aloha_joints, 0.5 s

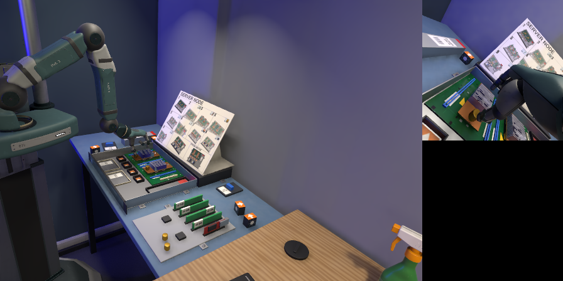R joints -74 51 127 -53 0, 184 493 917, 9 29 -95, 25 92 31, 42, tips 13 2 124, 15 75 125, 6 43 74. Torso joints 765. Base. Camera 1091 -450 1548, -45 80 -40, 85 52 9
[-1.297, 0.892, 2.214, -0.921, -0.005, 0.43, 0.013, 0.002, 0.124, 0.015, 0.075, 0.125, 0.006, 0.043, 0.074, 0.765, 0.000, 0.000, 0.000]

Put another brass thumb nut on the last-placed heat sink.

[-1.270, 0.873, 2.209, -0.903, -0.005, 0.23, 0.015, 0.021, 0.125, 0.015, 0.074, 0.125, 0.006, 0.043, 0.074, 0.766, 0.000, 0.000, 0.001]
